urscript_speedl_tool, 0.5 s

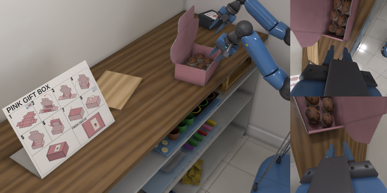R 377 933 1890, -56 83 5, -76 -53 38, 30. L 330 907 1559, -38 82 42, 75 54 -37, 30. Base. Camera 1105, 0 59 81, 100 0 0

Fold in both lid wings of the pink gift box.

speedl(in_tool([0.037, 0.195, -0.048, 0.64, -0.01, 0.15]), a=5) # right
rq_move(174) # right
speedl(in_tool([-0.041, -0.250, 0.044, -0.52, 0.01, -0.10]), a=5) # left
rq_move(175) # left
set_base([0.001, 0.000, 0.000])
